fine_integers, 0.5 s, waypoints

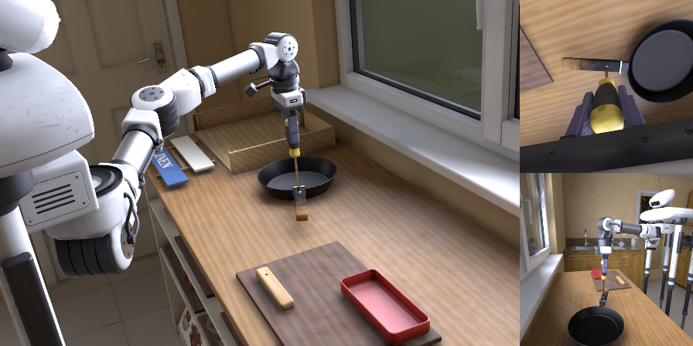R 828 318 223, 2 -1 -100, 27 96 -1, 32. Base. Camera 74 -891 760, 43 81 -40, 85 -52 -12
82787,31842,22333,4312,30948,-127,3249,0,0,0

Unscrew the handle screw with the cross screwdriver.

82776,31821,22433,3430,31067,-108,2316,-7,22,0
